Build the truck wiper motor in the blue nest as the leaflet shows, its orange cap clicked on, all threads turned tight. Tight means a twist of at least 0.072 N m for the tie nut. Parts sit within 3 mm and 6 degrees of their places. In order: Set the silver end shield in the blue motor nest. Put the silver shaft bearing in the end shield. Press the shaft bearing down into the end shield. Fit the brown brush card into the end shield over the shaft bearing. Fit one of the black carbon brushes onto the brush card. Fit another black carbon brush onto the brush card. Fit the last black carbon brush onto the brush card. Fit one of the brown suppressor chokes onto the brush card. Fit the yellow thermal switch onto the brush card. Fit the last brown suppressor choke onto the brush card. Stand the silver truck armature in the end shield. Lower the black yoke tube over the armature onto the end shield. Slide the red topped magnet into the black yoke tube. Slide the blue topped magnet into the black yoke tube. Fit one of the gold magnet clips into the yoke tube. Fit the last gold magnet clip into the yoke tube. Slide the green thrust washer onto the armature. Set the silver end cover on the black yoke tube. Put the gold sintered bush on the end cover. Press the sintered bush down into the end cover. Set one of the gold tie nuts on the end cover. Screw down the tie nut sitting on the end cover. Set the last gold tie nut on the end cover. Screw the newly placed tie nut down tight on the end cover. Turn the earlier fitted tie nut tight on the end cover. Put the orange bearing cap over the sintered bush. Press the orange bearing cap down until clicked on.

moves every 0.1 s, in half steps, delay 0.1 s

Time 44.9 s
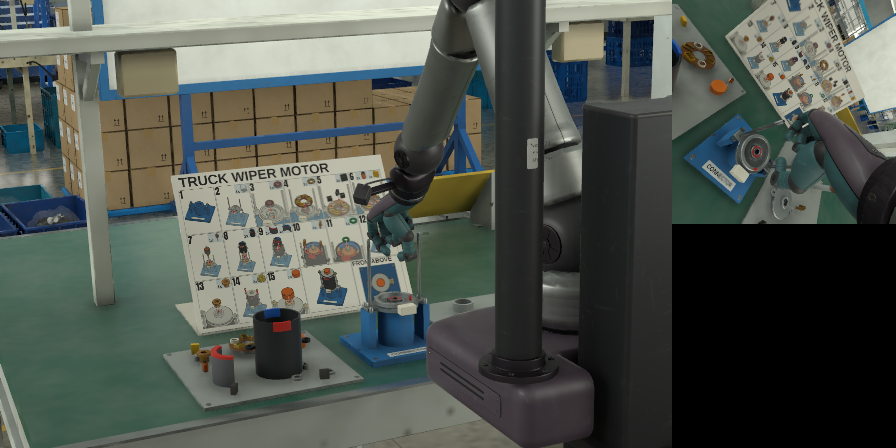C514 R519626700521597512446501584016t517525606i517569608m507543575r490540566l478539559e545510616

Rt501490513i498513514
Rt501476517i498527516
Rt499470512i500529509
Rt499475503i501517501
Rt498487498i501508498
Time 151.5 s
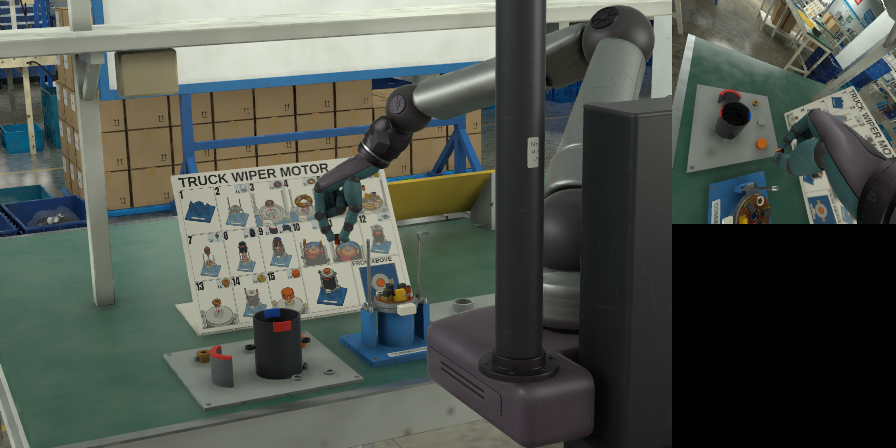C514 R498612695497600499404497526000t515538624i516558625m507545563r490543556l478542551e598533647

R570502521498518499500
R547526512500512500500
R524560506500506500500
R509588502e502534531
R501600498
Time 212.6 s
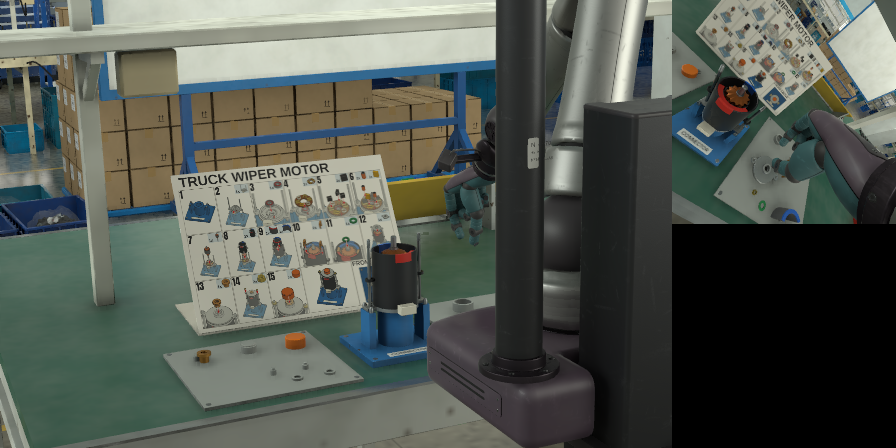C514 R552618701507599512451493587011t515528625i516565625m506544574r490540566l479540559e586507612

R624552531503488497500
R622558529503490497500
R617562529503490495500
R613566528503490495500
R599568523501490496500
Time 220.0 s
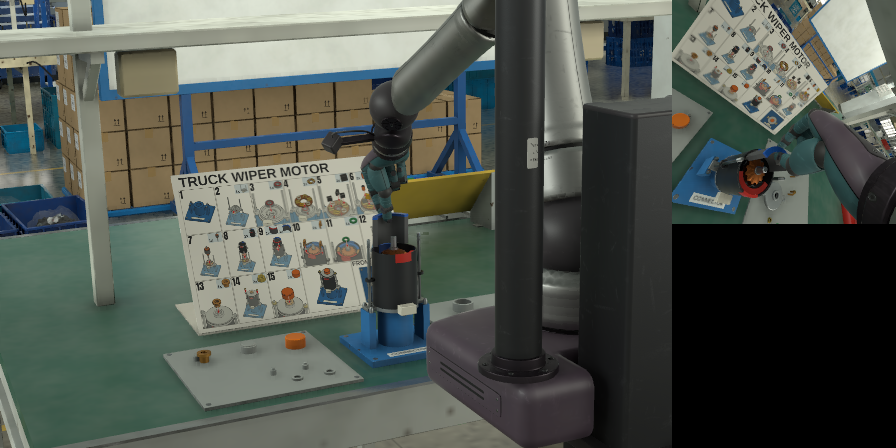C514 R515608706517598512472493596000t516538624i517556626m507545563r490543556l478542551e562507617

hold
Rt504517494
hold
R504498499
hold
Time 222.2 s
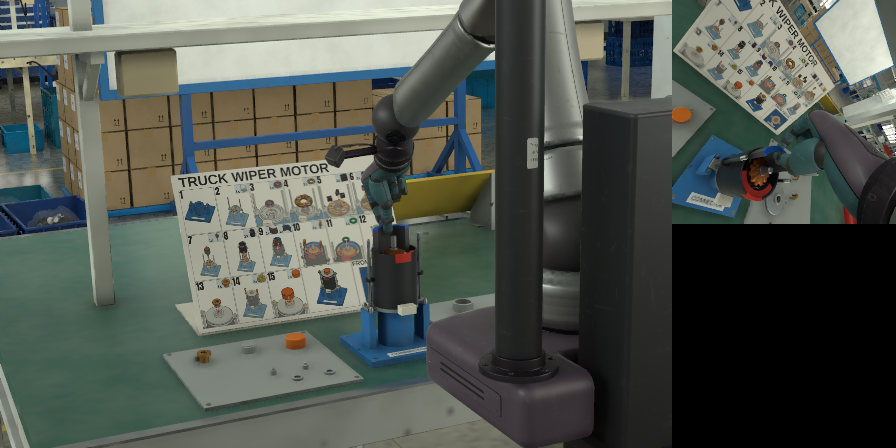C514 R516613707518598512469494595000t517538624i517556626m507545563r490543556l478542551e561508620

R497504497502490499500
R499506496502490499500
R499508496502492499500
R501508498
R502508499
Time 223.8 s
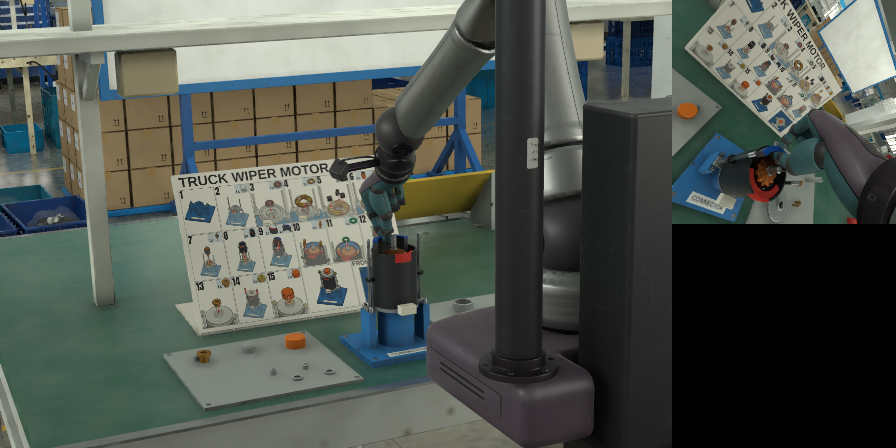C514 R515617707517597514463493593000t517538625i517556626m507545563r490543556l478542551e559509622

hold
Rt501513495i501487495
Rt500504499i500496499
Rt500499500i500501500
Rt501497500i501503500
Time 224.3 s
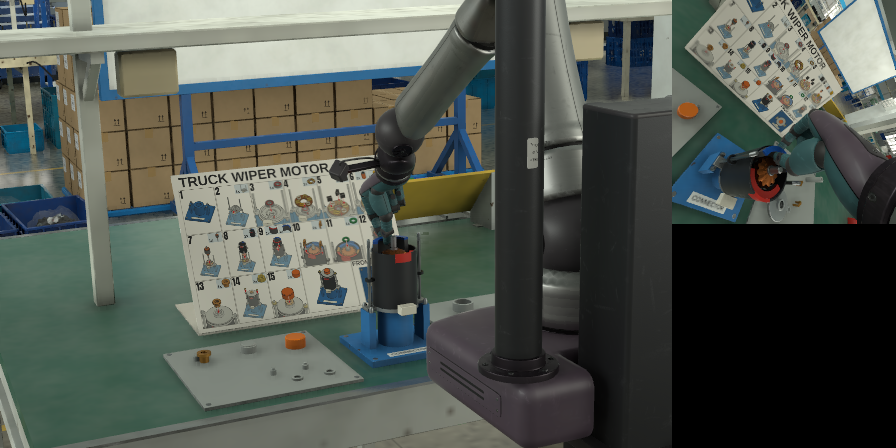C514 R515618707517597514463493593000t516537625i516557626m507545563r490543556l478542551e559509622

Rt500496500i500504500
Rm500500502r500499502l500499501
Rm500499504r500498504l501498502
Rt500498500r500498502
Rr500500502
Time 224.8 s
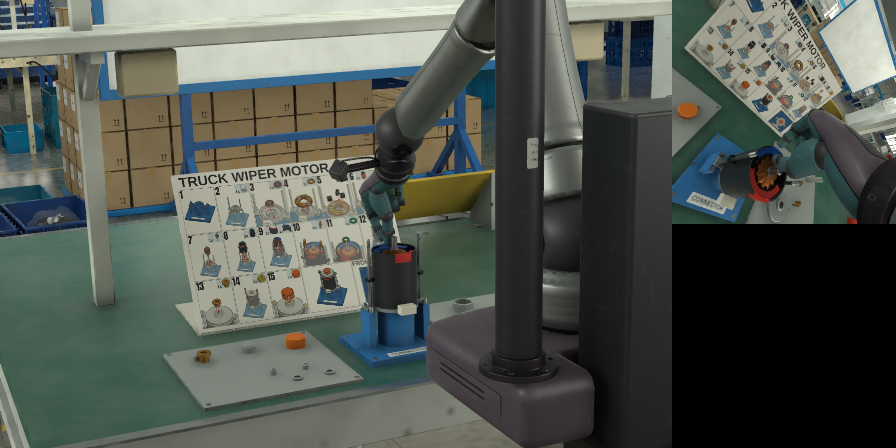C514 R515618707517597514463493593004t516534625i517561626m507544565r490542558l478540553e559509622

Rl500500501
hold
hold
R502496501
R501488504t499493500i499505500m500500502r500499501l500500501
R501470504t499488499i499508499m500499503r500500502l501499502
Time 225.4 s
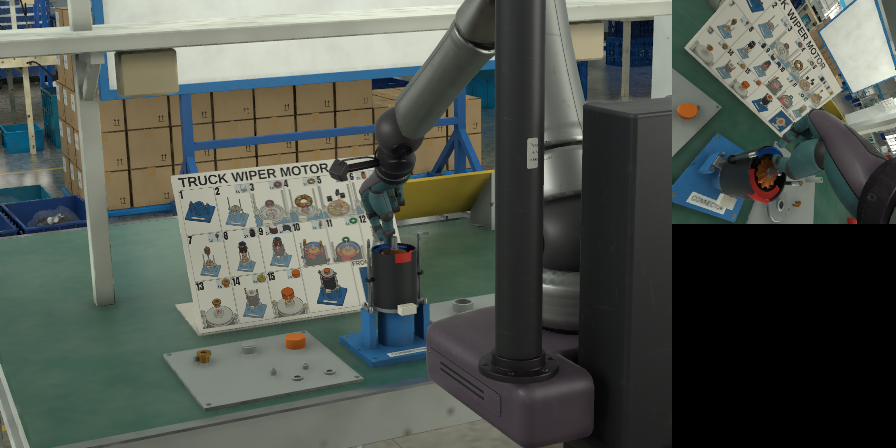C514 R515617707517597514463493593005t516533625i517561626m507544567r490542560l478540554e559509622

R502450501500502500500t499491500m500498504r499500503l501498503
R516442504498506501500t499493500i499504500m500499504r499500503l501499503
R533448508499512502500t499499500r500500502
R563472520497522505500t500501500m500501503r500500502l500500502e528494490
R591498529496532507500t500502500e524500504
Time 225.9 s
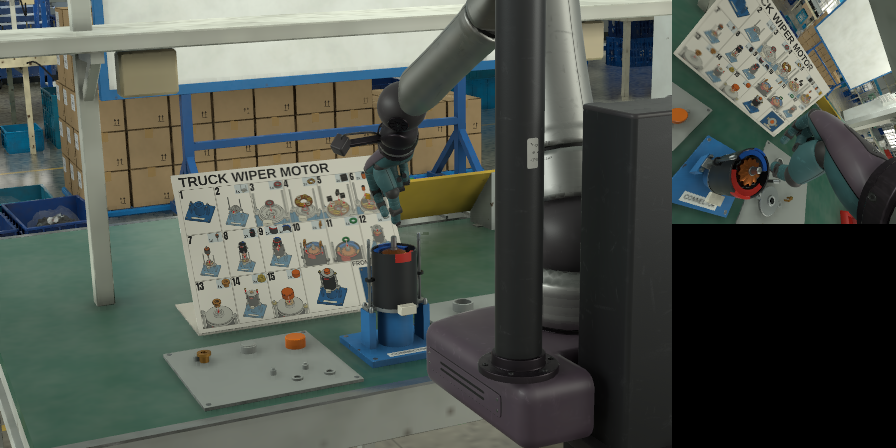C514 R518607708517598513468493594019t515522624i515570626m507542572r490542564l479539558e563507618

R609526535496538509500e517506518
R615544535497542511500r500499501l500501501
R615554533497542511500
R615560533499540511500r500499501
R611566534498538509500
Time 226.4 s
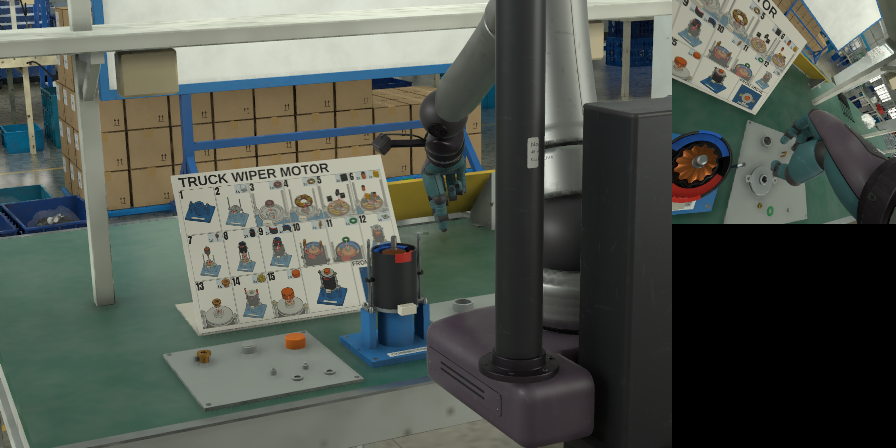C514 R542615716512599505498495600017t515524624i515569626m507543574r490541565l478539560e567509622

R608570533500538508500
R606574532500538508500e499536558
R603576530503538510500e500540562
R598580527503536510500e497546565
R592582527502532508500e489552565
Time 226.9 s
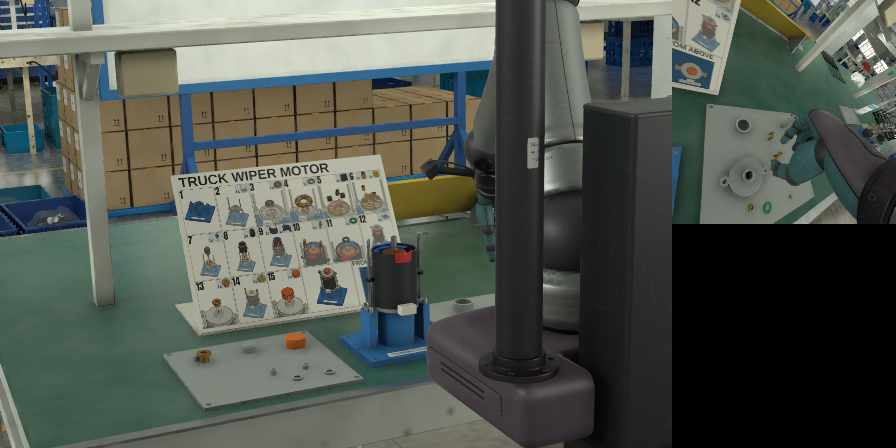C514 R565632724506600502527497596017t515524624i515569626m507543574r490540566l478539560e567516634

R577580523502528506500e484554562
R560572517501522504500e480552555
R538558509501514504500
R520542505
R508524500
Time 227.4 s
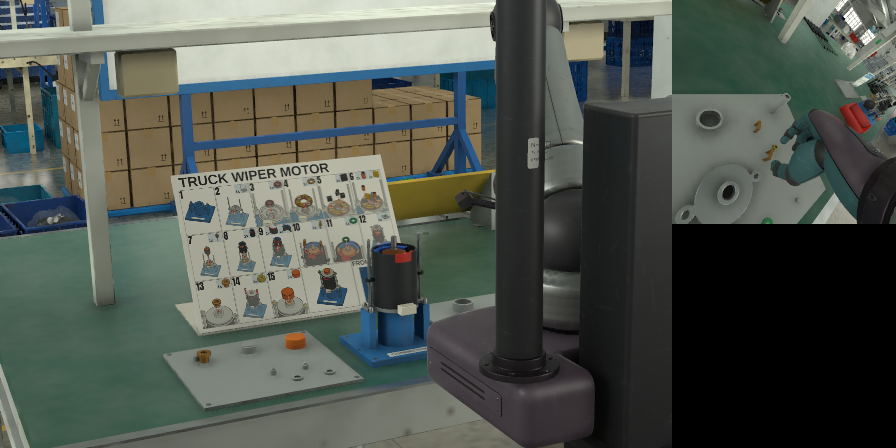C514 R580648729501600502544498590017t515524624i515569626m507543574r490540566l478539560e564527647

R502510499
hold
hold
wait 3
R499500496
hold
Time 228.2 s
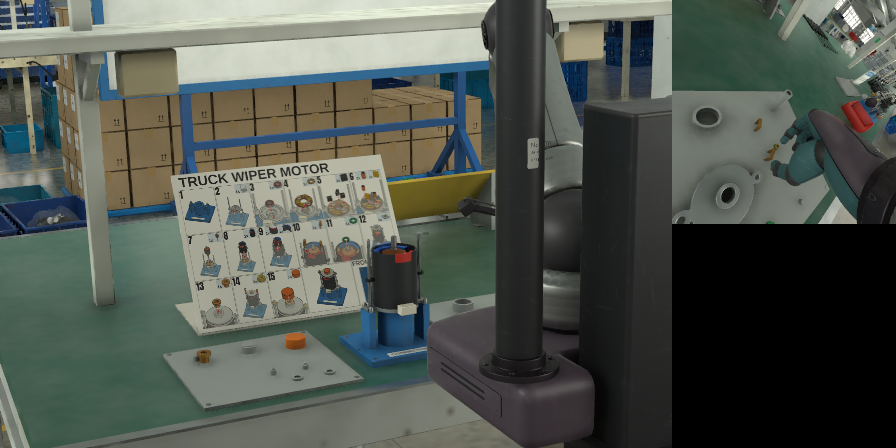C514 R580651729501600502544498590017t515524624i515569626m507543574r490540566l478539560e561529649

hold
R499498498
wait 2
R500512500
R500524500
R499532498e472526520
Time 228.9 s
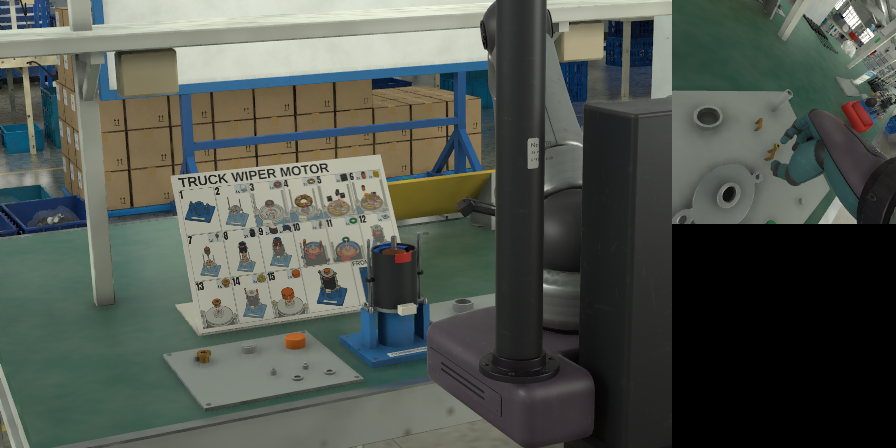C514 R580651729501600502544498590017t515524624i515569626m507543574r490540566l478539560e560529649

R501528498e482522517
R501518498
hold
hold
R501500498t500505500i500493500
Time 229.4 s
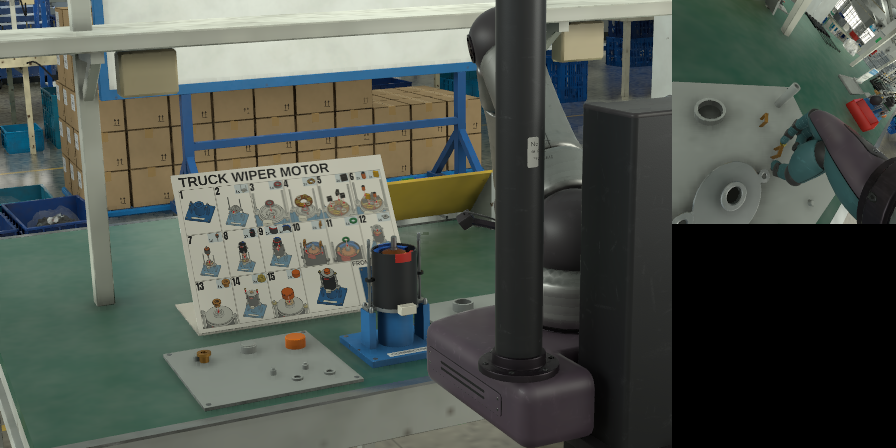C514 R580657729501600502544498590017t515524624i515569626m507543574r490540566l478539560e556533652

Rt500502500i500496500
Rt501506499i501493498m500500499r500500499l501500499
Rt500504500i501494500m499501501r500500501l501500500
Ri500496500r500500501
Rt500502501i500497501
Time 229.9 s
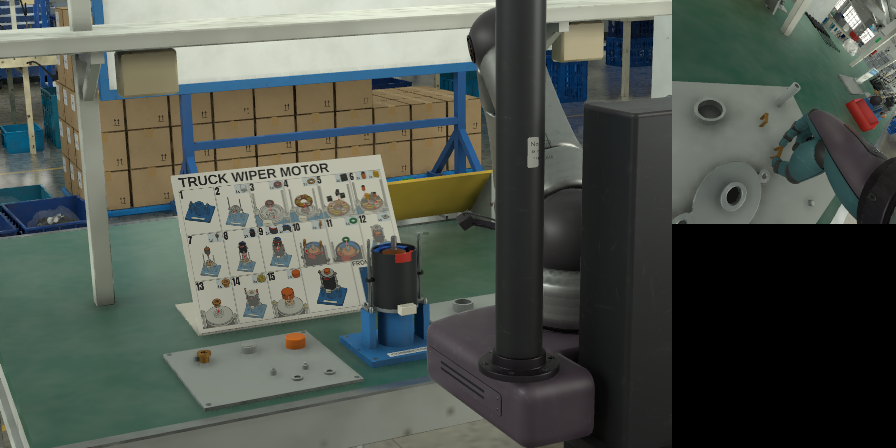C514 R580657729501600502544498590008t516530624i516562625m506543574r490540566l479539559e556533652

Rt500502499i500498499r500500499
Rt501506498i501494498m500500497r500500498l500500498
Rt501510497i502490496r500500497
Ri501491497m500500497r500500497l501500497
Rt501511497i501490497m500500497r500500497
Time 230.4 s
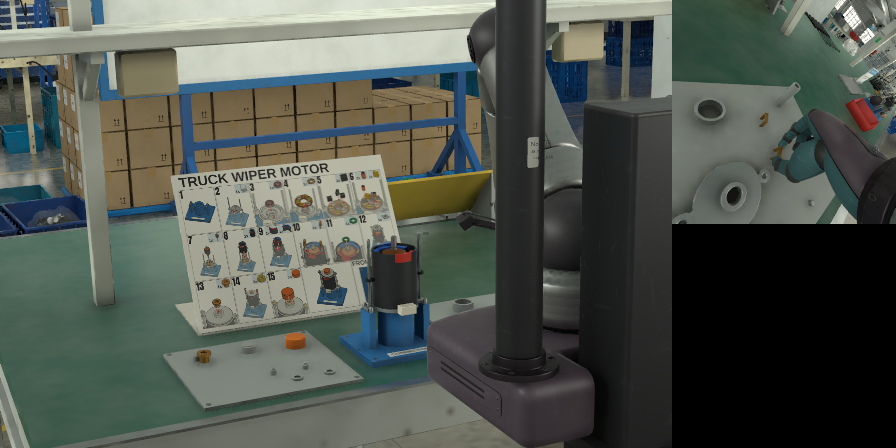C514 R580657729501600502544498590006t516531624i516559625m506544572r490540564l479539558e556533652

Rm500500497r500500497l501500498
Rm500500497r500500497l500500498
R499492498m500500497r500500497l500500498
R499484498
R499472498m500500497r500501497l500501498
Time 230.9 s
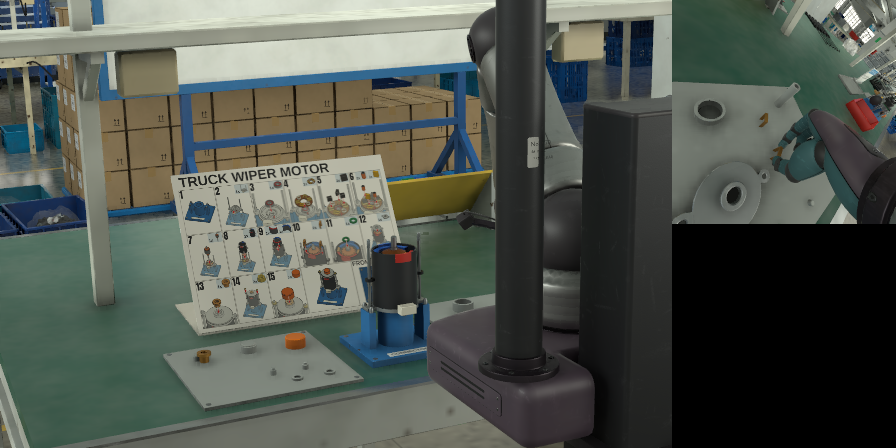C514 R580656729501600502544498590006t516531624i516559625m506545568r490540560l479539554e556533652

R501466498
R501464498m500500497l500501498
R501470498
R501480498m500500498r500501499l500501499
hold
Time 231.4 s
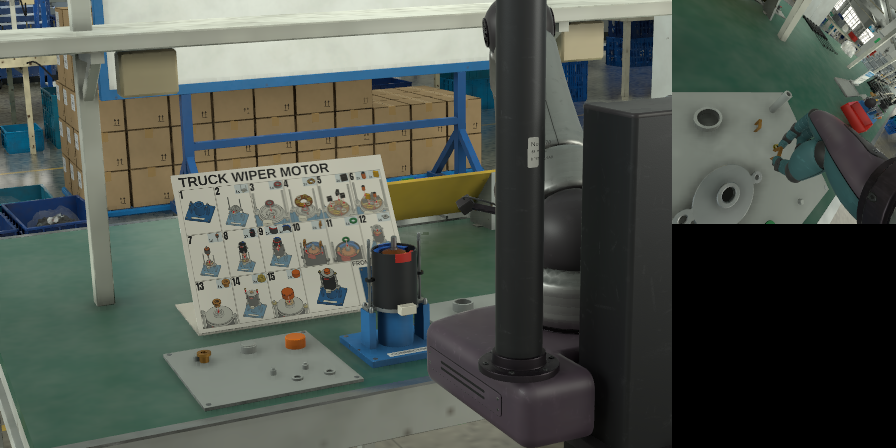C514 R580649729501600502544498590006t516531624i516559625m506545564r490541557l478541552e561528649

R501496498
Rr499501499
hold
R499496498
R493480496500498500500
R483458492500494500500
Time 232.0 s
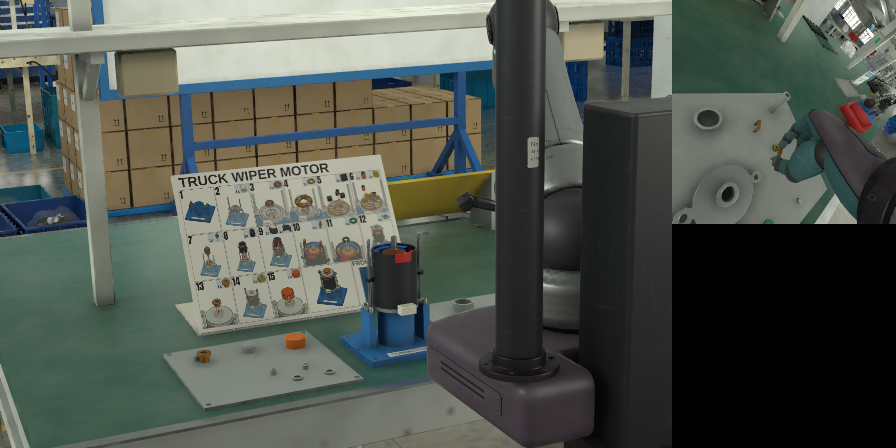C514 R580648729501600502544498590006t516531624i516559625m506545563r490542556l478542551e563527648

R464436483500484500500
R447420473500476500500
R430414465502468499500
R421414461502464499500
R414418459500462500500
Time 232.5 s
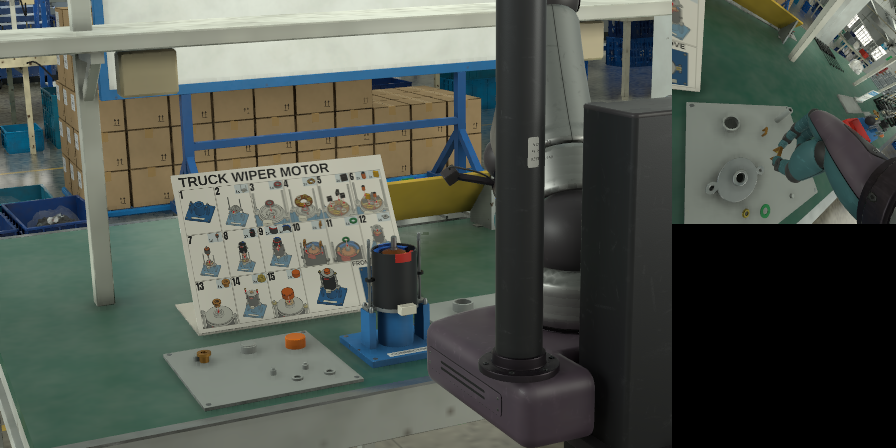C514 R569633724501600503530497595006t516531624i516559625m506545563r490542556l478542551e567518638

R414422457500460500500
R411426455500460500500
R409428456500458500500
R407432455498458501500
R407434455498458501500e538486457
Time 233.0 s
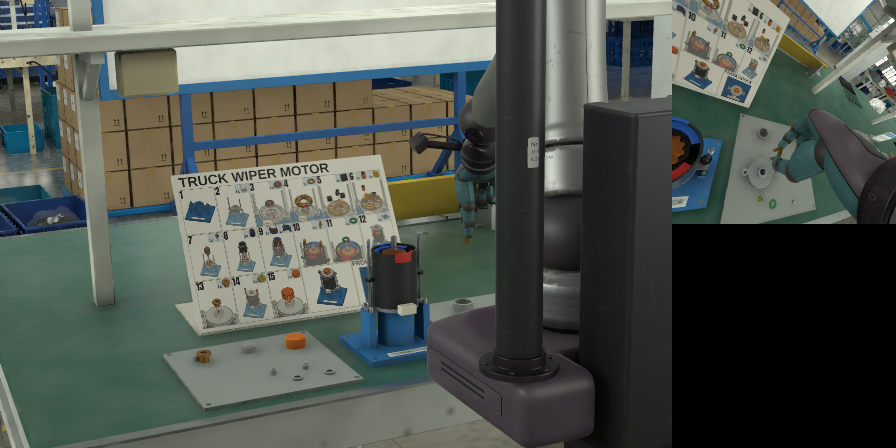C514 R549616715501600503499497600006t516531624i516559625m506545563r490542556l478542551e574509622

R407442455500458500500e534492466
R412452457501460502500
R424470463501464502500
R438488469501470502500
R459514478500480500500
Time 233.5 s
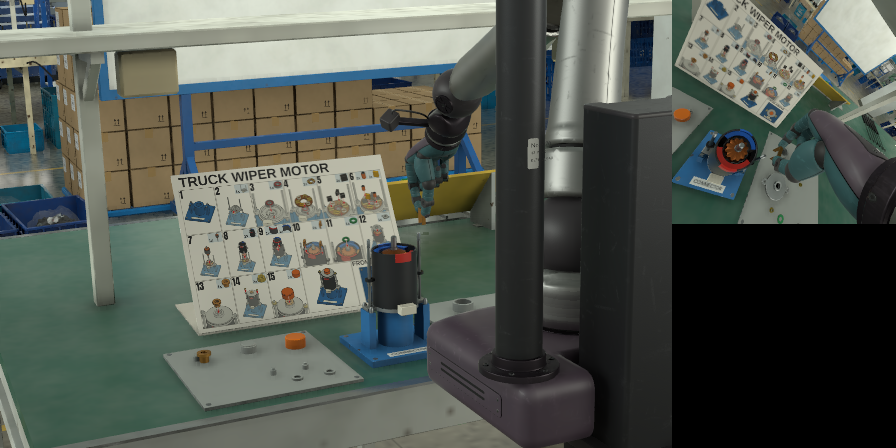C514 R529605705500600504469497595006t516531624i516559625m506545563r490542556l478542551e580507615

R476534488
R492542494
R499538496
R501522498
R502510499
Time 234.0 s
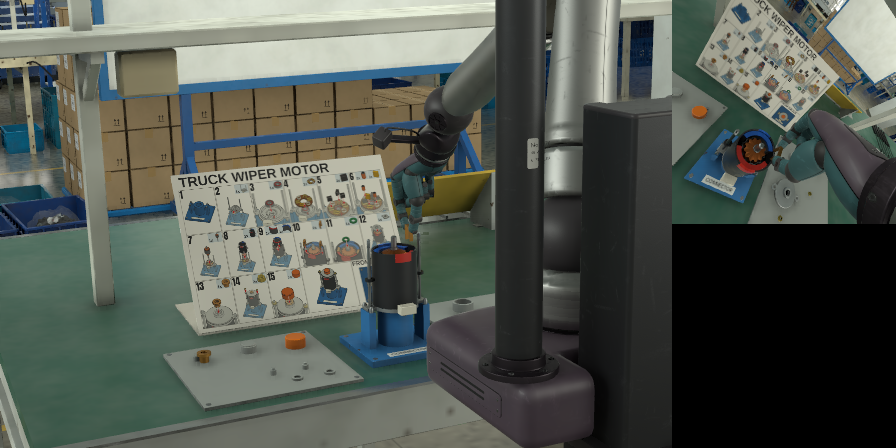C514 R525612703500600503463497593006t516531624i516559625m506545563r490542556l478542551e578508618

hold
hold
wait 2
R501502498
R503506497502500499500
R503508497
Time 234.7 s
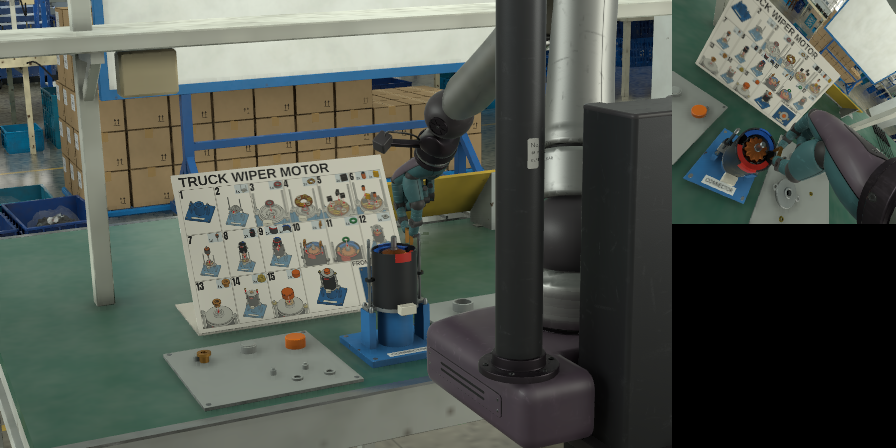C514 R525613703500600503463497593006t516531624i516559625m506545563r490542556l478542551e577508619

R504508499
R504510499
R504510499
R502510499
R501510498
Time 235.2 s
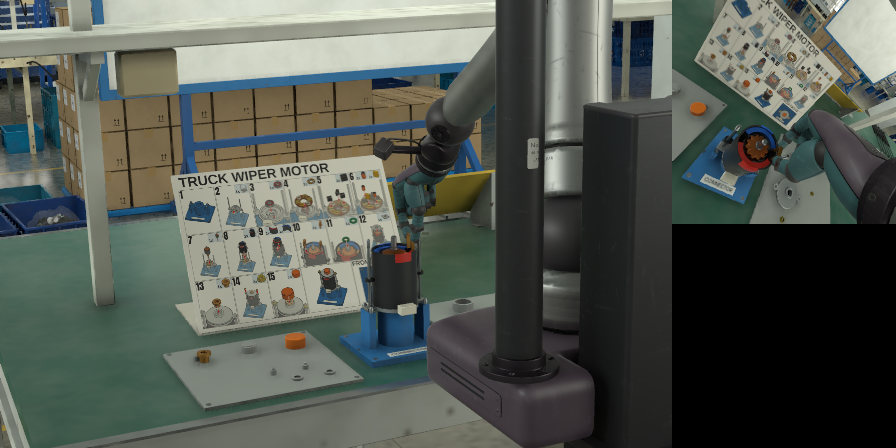C514 R526616703500600504463496593006t516531624i516559625m506545563r490542556l478542551e576508620

hold
hold
hold
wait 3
R500500500t500508498i501492498r500501500
Rt500503499i500497499r500501500
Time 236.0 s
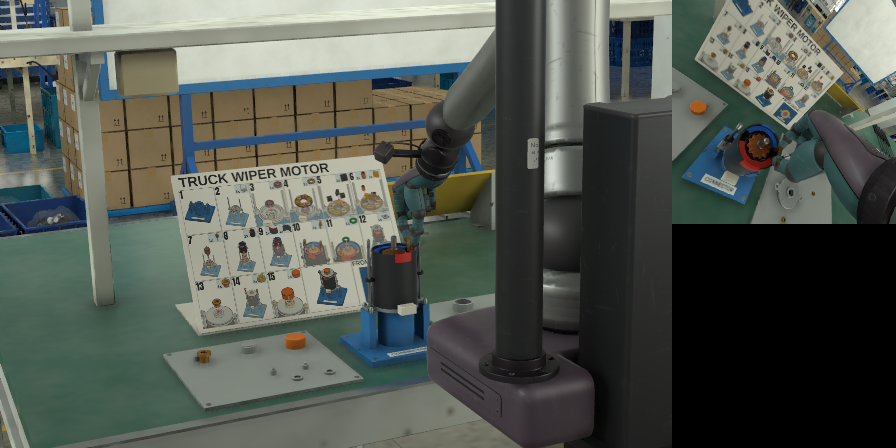C514 R526617703500600504463496593006t516531624i516560625m506545563r490542556l478542551e575508620

Rt500499500i500501500r500499500
R501500498t500497500i500503500r500499500
hold
hold
Rt500501500i499503500m500500503r500500503l500499501
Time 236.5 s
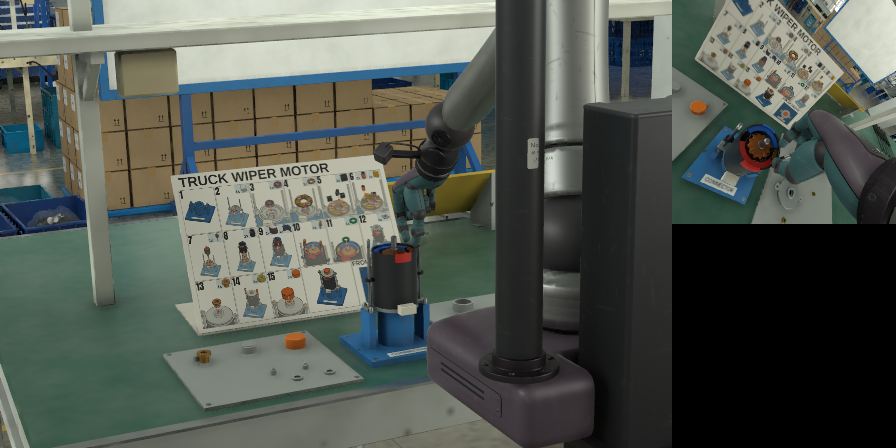C514 R526617703500600504463496593011t515528624i516563625m506545563r490542556l478542551e574508621

Rt500500501m500500505r500499504l501497503
Rm500497506r500499507l501498505
Rm500499506l500499503
Rm500500505r500500504l500500502
Rm500501504l500500502
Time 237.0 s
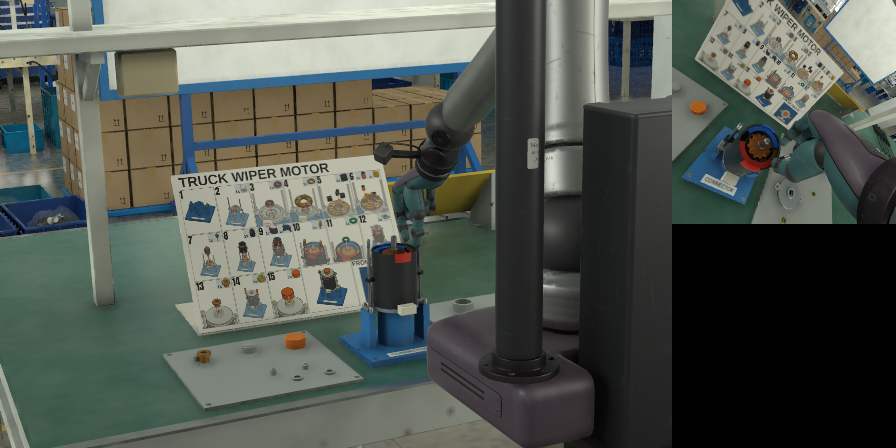C514 R526617703500600504463496593011t515528625i515566626m506543570r490541563l478539556e574508620

Rr500500502l501500502
R501494498m500501502l501500502
R501486498t500496500i500503500l501500502
R502470499m500500501
R507458502i500503500l500500501
R521462515500506500500
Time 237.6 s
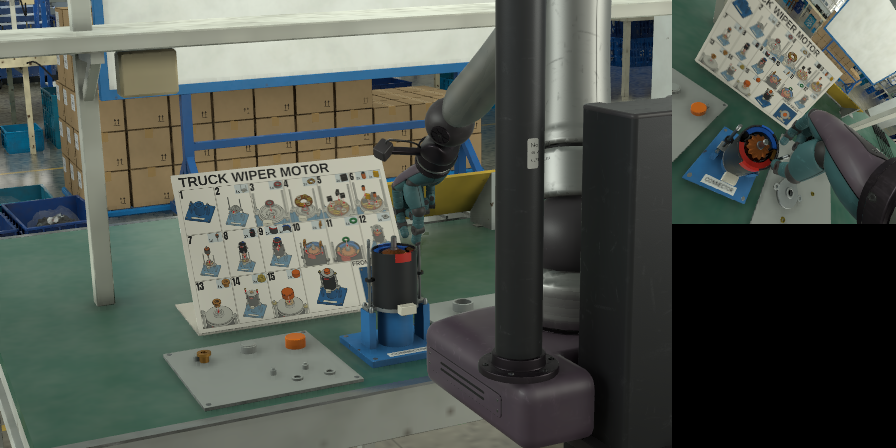C514 R526615703500600504463496593016t515525625i515568626m506544574r490541566l479539559e576508619

R539476529500510500500
R563504549500516500500
R581528563501522502500
R592546573501526502500e515528554
R594554574500526500500e512532561
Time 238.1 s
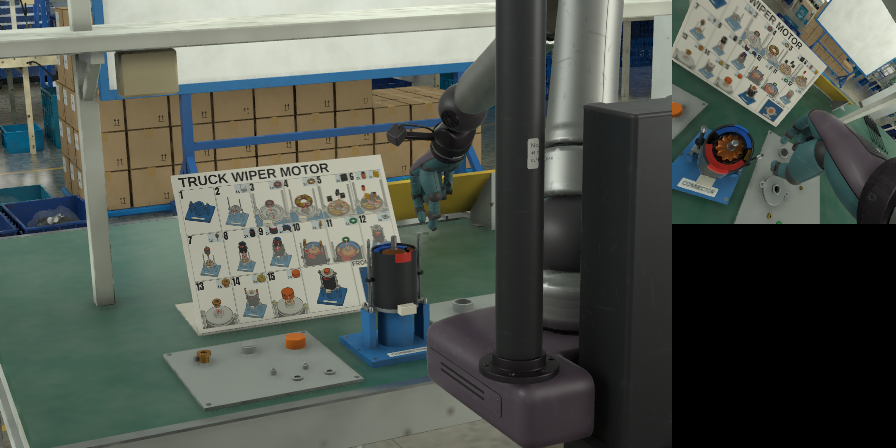C514 R535613711500600504472496596017t515524625i515569626m506543574r490541566l479539560e580509621

R594562572500524500500e507538564
R591566571500524500500
R587570568500524500500
R584572566500522500500
R582578565500522500500
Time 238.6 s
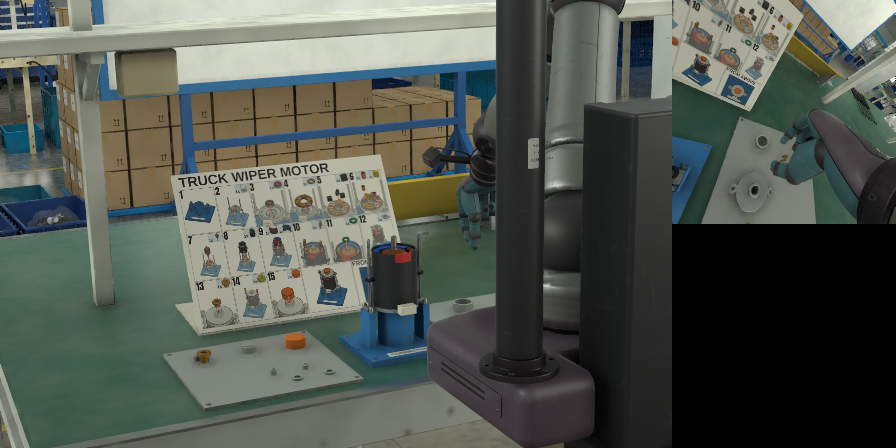C514 R556627728500600503491497600017t515524625i515569626m506543574r490541566l479539560e582518636

R578580560500520500500
R565578551500518500500
R552572540500514500500
R533558524
R518544512502506499500
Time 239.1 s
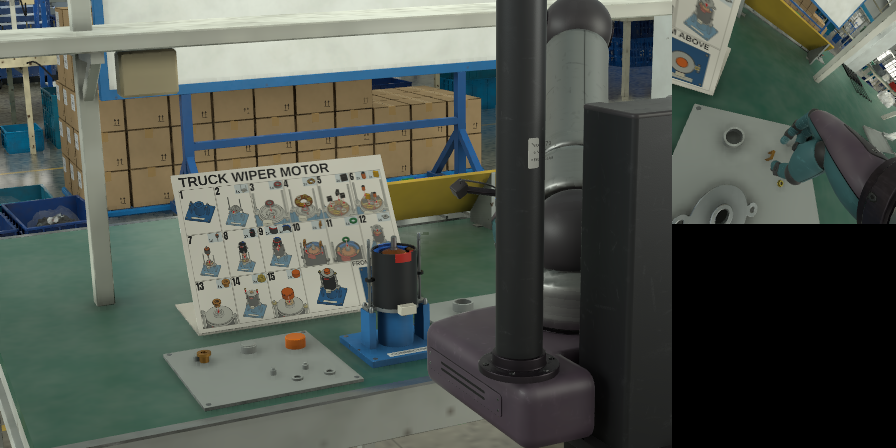C514 R571645741500600502505498600017t515524625i515569626m506543574r490541566l479539560e582531650

R505524503
R500510500
hold
hold
hold
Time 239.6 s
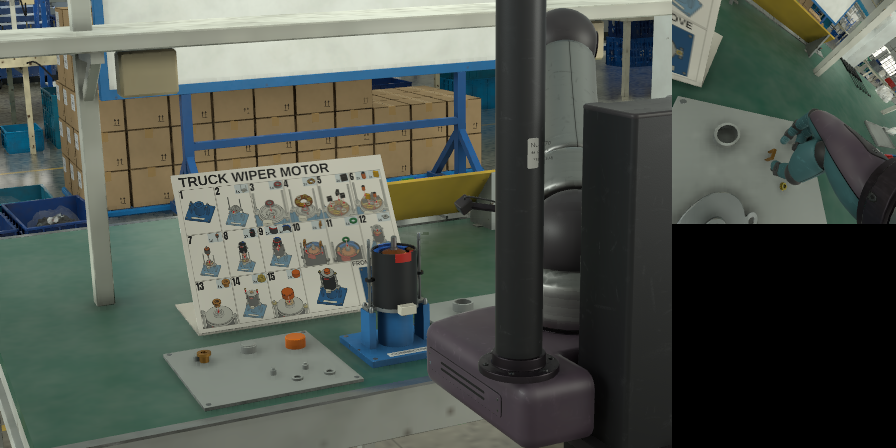C514 R574651743500600503508497600017t515524625i515569626m506543574r490541566l479539560e578535654

R499512498
R500524500
R500532500
R502528499
R499516498
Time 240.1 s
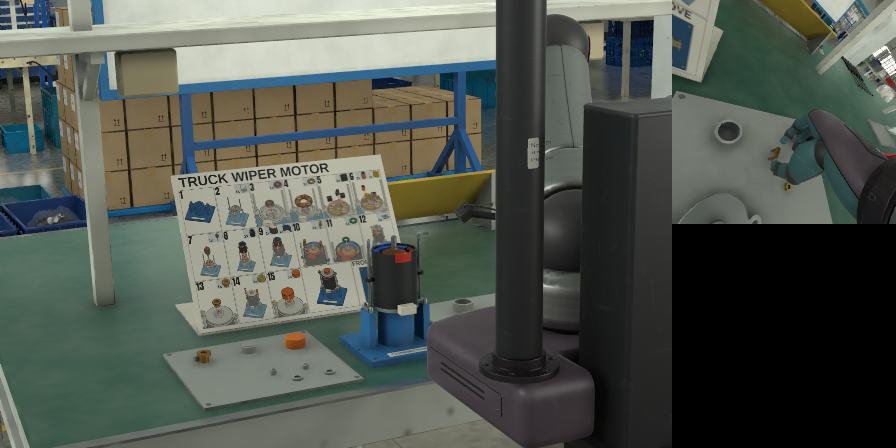C514 R574655743500600502508498600017t515524625i515569626m506543574r490541566l479539560e575537656

hold
hold
Rt500507500i500494500
Ri501489500
Rt500507500i500494500
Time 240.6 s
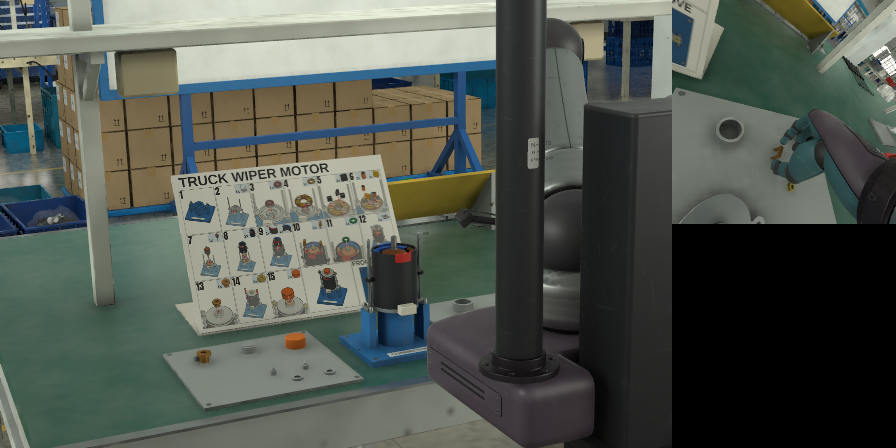C514 R574657743500600503508497600012t515527625i515566626m506543574r490541566l479539560e574538657

Rt500506500i500494500
Rt500504499i500496499
Rt501507497i502491497m500500498r500500498l500501498
R501500498t501511496i502488495m500500497r500500497l501500497
Ri502489496m500500497r500500497l501501497
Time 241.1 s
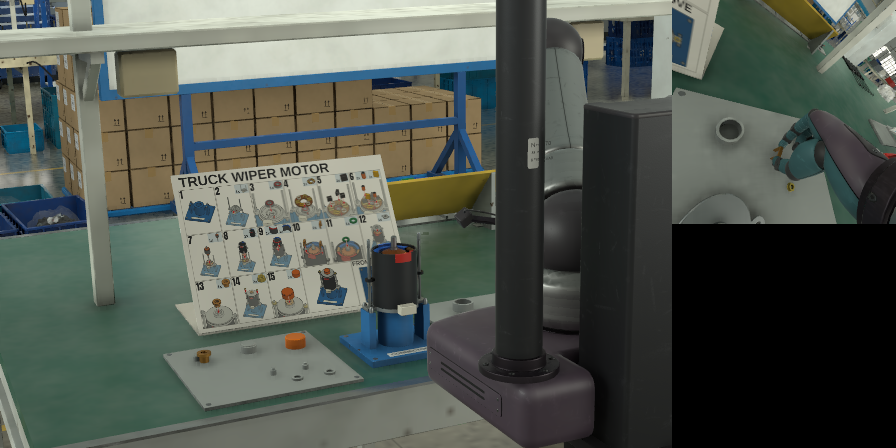C514 R574657743500600503508497600006t515531624i516560625m506543573r490541565l478539558e573538657

Rt501513497m500500497r500500497l501501497
R499492498m500500497r500500497
R499484498m500500497r500500497l500500498
R499472498
R499464498m500500497r500501497l500500498
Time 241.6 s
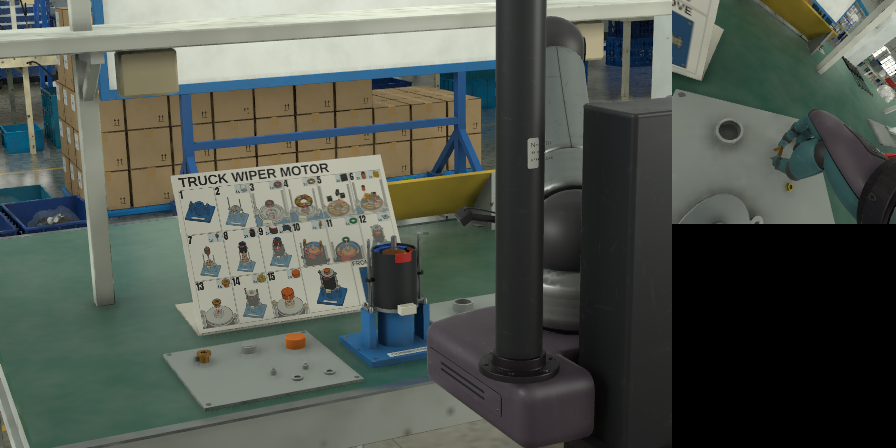C514 R574655743500600503508497600005t515532625i516560625m506544569r490540560l479540554e574538656

R501464498
R499468498m500500497r500501498l500501498
R501480498
Rm500501497r500501498
hold
